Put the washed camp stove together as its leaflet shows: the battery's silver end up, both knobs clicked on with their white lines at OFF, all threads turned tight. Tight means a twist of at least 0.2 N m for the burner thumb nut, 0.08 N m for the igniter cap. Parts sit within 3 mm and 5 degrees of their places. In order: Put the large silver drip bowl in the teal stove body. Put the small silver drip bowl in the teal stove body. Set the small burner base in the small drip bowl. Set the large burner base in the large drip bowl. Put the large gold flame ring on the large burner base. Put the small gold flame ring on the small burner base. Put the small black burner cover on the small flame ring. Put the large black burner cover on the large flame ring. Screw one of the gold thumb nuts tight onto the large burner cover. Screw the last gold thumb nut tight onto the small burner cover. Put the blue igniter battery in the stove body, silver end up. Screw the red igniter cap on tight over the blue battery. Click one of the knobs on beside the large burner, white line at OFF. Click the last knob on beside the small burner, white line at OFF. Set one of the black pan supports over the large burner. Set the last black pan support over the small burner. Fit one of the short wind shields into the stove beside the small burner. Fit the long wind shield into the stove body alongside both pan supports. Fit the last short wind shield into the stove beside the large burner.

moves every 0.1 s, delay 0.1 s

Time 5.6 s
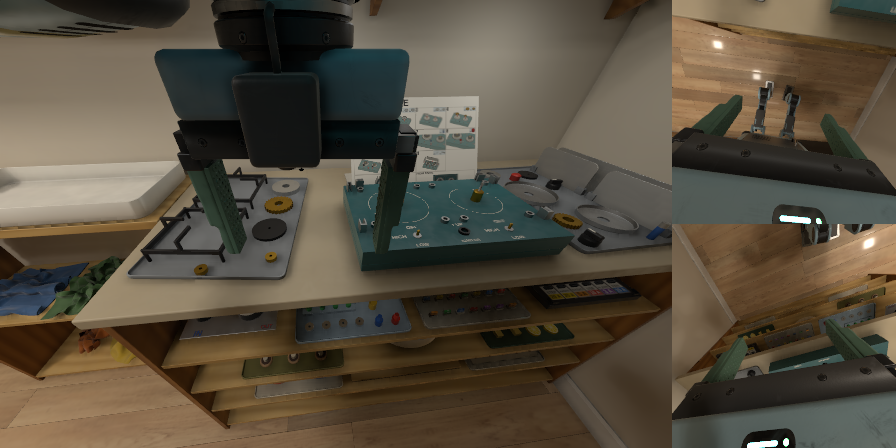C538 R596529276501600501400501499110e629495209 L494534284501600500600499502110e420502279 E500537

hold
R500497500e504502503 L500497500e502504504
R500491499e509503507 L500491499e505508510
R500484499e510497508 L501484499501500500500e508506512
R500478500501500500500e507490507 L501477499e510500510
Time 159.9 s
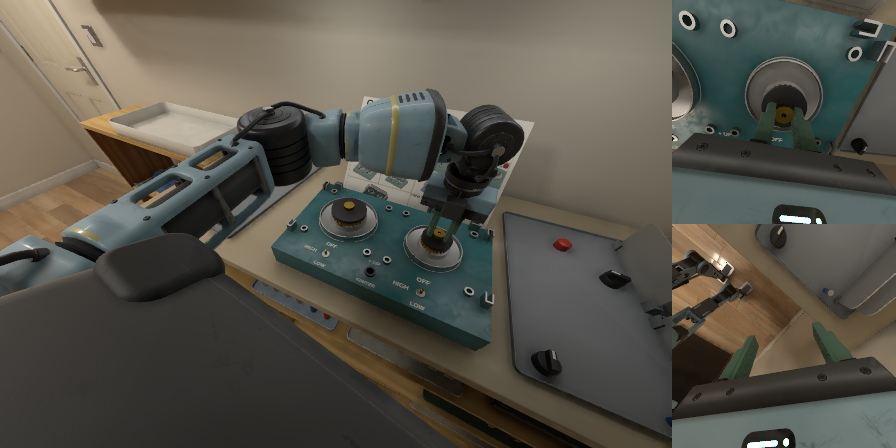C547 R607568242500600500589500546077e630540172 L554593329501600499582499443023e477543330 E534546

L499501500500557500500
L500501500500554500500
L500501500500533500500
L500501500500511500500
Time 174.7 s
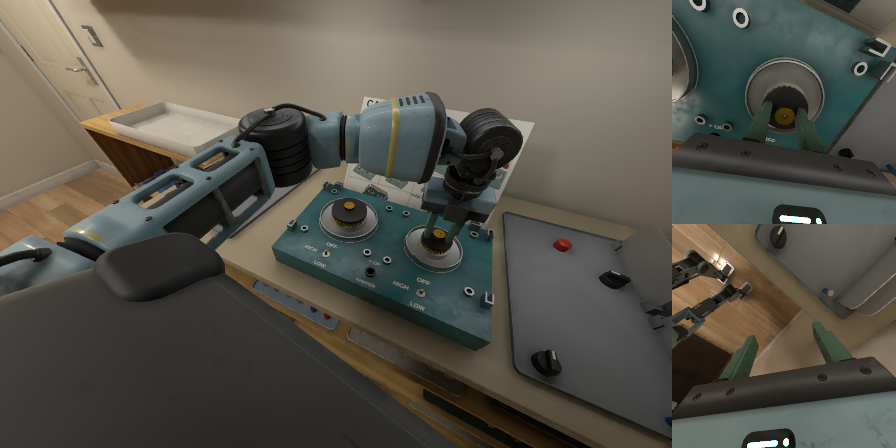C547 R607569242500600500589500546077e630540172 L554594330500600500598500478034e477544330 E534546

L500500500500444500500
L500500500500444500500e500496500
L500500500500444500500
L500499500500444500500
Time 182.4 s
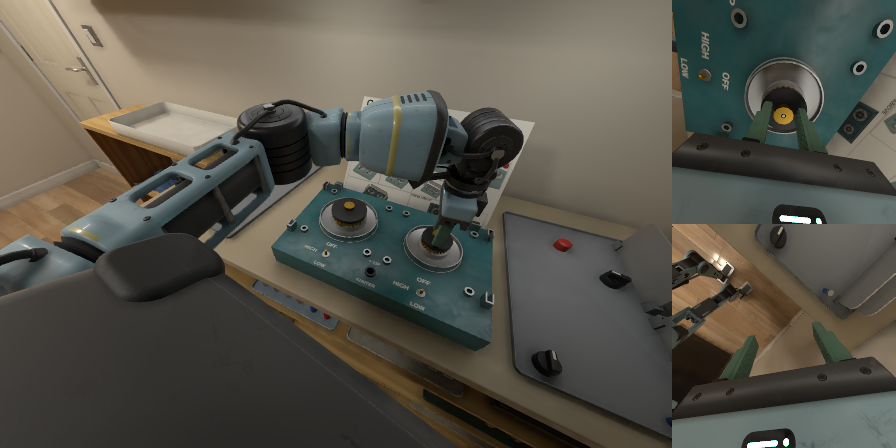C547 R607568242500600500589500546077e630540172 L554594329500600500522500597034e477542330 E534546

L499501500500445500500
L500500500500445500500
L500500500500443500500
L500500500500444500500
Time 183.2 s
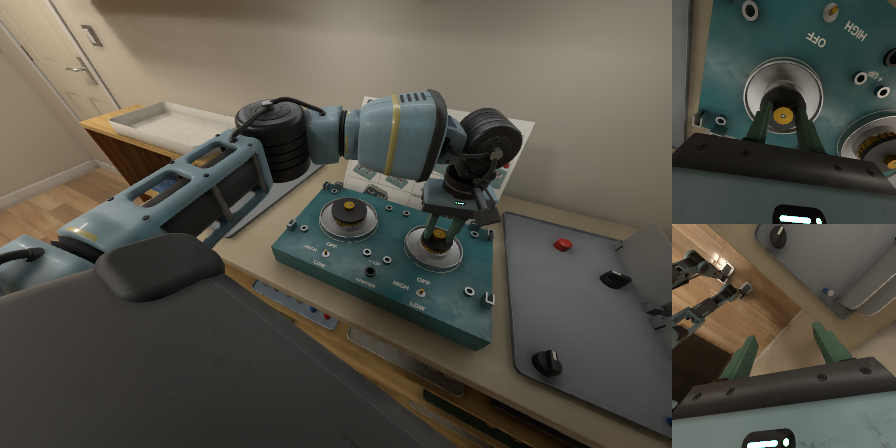C547 R607568242500600500589500546077e630540172 L554594329501600500400501509034e477541330 E534546

L500500500499444500500
L500500500499444500500
L500500500500456500500
L500500500500473500479
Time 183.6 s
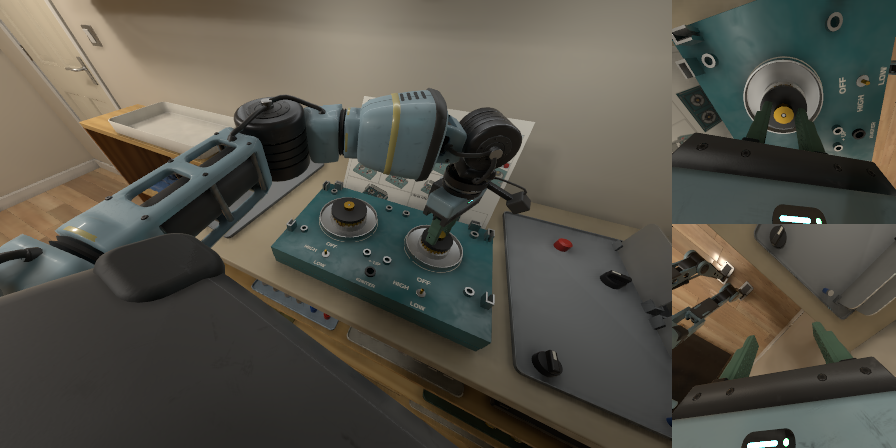C547 R607568242500600500589500546077e630540172 L554594329501600500426500433034e477541330 E534546

L500500500500487500500
hold
hold
L500501500500501501490
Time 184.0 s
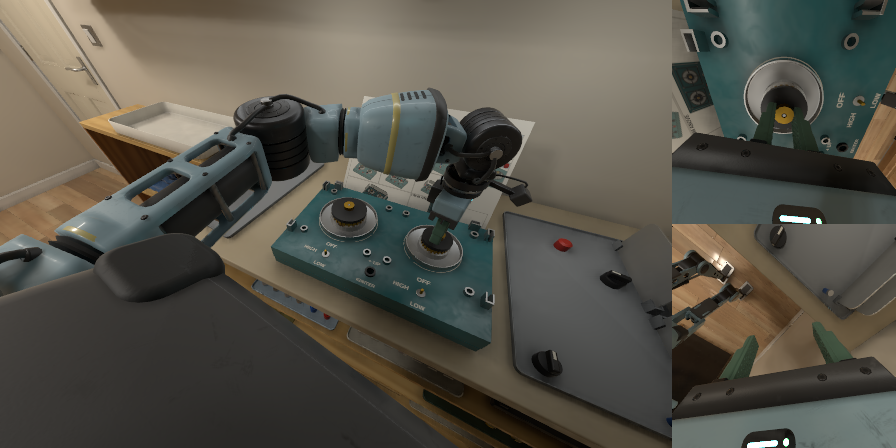C547 R607568242500600500589500546077e630540172 L554594329501600500439501421023e477541330 E534546

L500501500500517501490
L500501500500539500500
L500501500500551500500
L500500500500555500500
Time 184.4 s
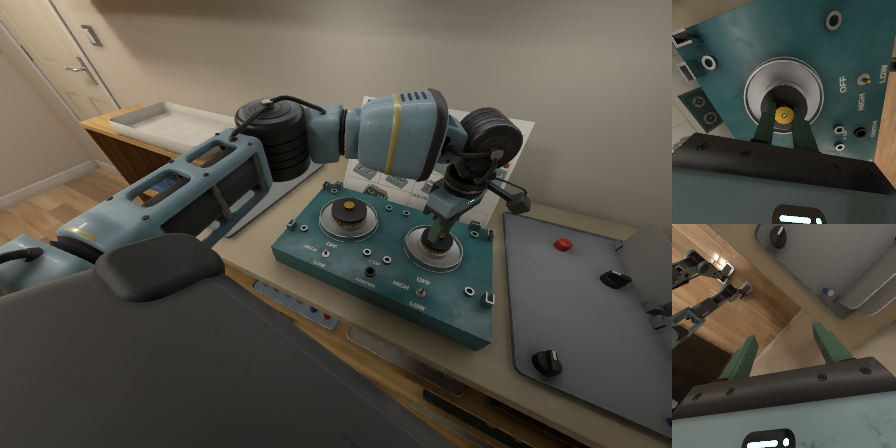C547 R607568242500600500589500546077e630540172 L554594329501600500414501450023e477541330 E534546

L500500500500555500500
L499500500500556500500
L499500499500556500500
L499500499500556500500e499498500
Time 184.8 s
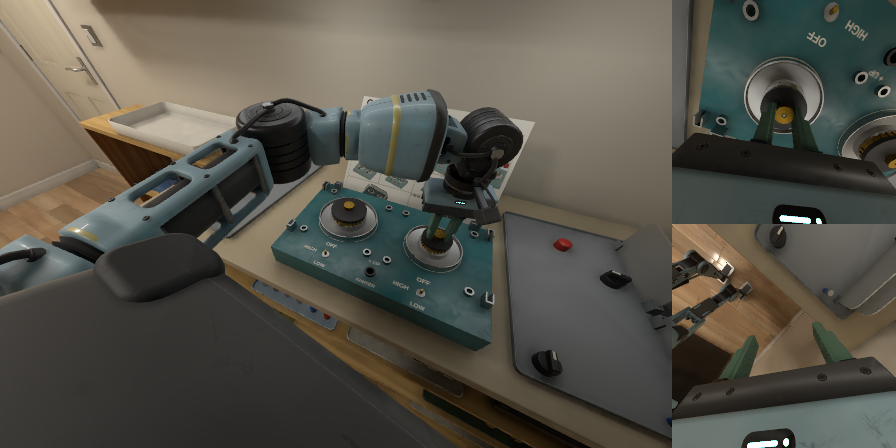C547 R607568242500600500589500546077e630540172 L554594329501600500405501531023e477542330 E534546

L499500500500555500500
L499500500500555500500
L499500500500556500500
L499500500500556500500
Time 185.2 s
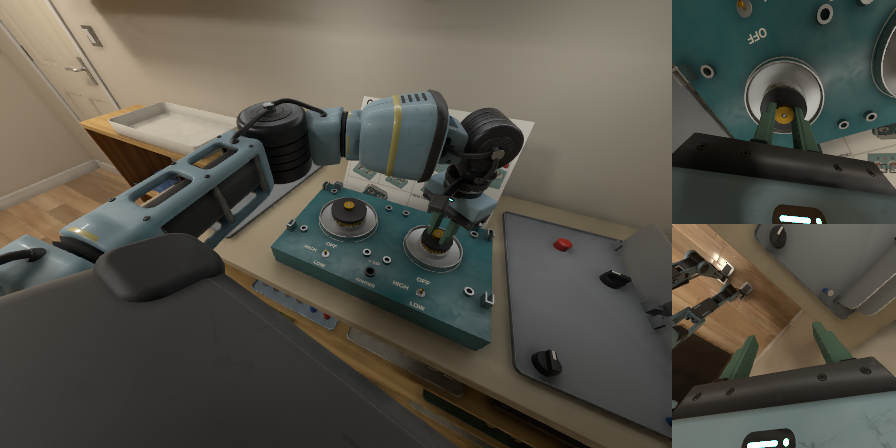C547 R607568242500600500589500546077e630540172 L554594329500600500459500591023e477542330 E534546

L499500500500556499500
L499500500500555500500
L498500500500556500500
L499500500500556500500
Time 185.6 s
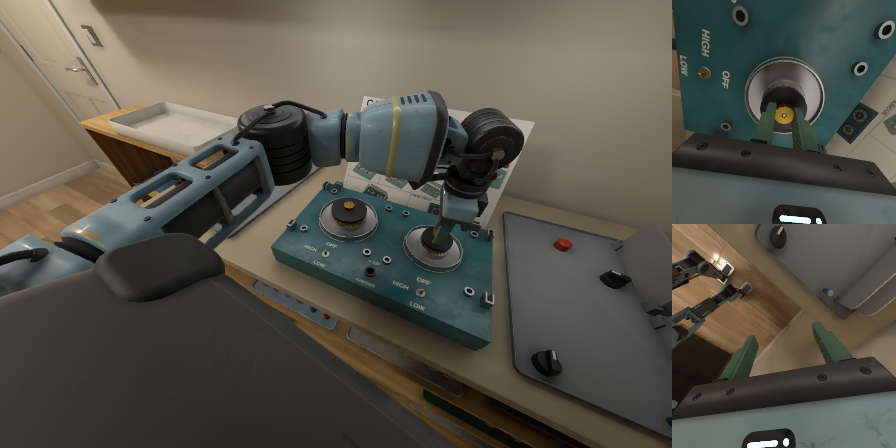C547 R607568242500600500589500546077e630540172 L554594329500600500541500591023e477543330 E534546

L499500501500557500500
L499500501500556500500
L499500501500557500500
L499500501500557500500
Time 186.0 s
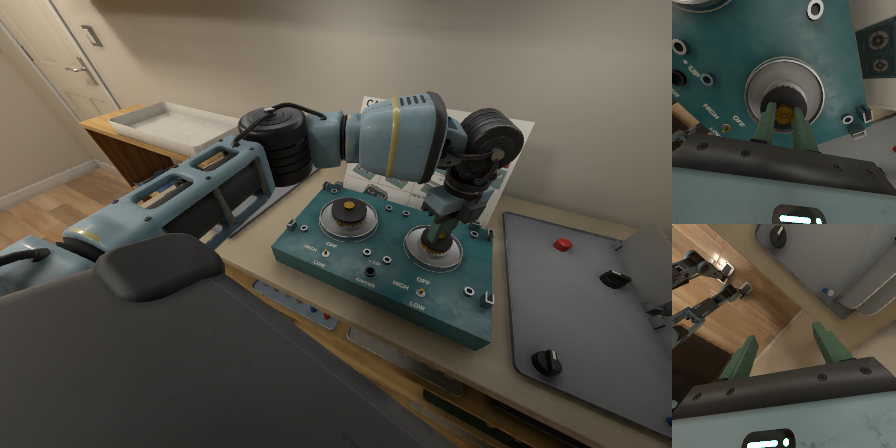C547 R607568242500600500589500546077e630540172 L554594329500600500595500530023e477543330 E534546

L499500501500556500500
L499500501500555500500
L499500501500540500500
L500500501500518500500
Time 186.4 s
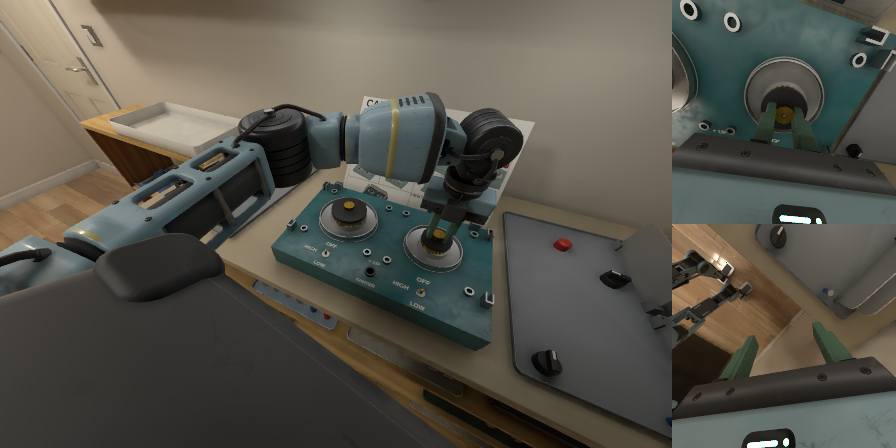C547 R607568242500600500589500546077e630540172 L554594329500600500588500453023e477544330 E534546

hold
hold
L500500501500501500515
hold
